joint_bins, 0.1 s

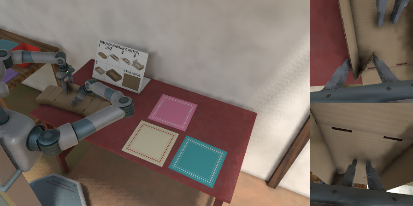R joints 91 38 -99 107 -73 45 -30, 578 -11 820, 0 64 -76, -100 -1 0, 28. L joints 102 22 -105 85 102 -81 -30, 665 96 835, 0 0 -100, -100 2 0, 70. Torso joints 548. Base. Camera -519 -985 2158, 67 23 -70, 34 -94 2

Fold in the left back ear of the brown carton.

128 128 128 128 128 128 128 56 129 132 128 130 128 127 126 152 128 128 128 128
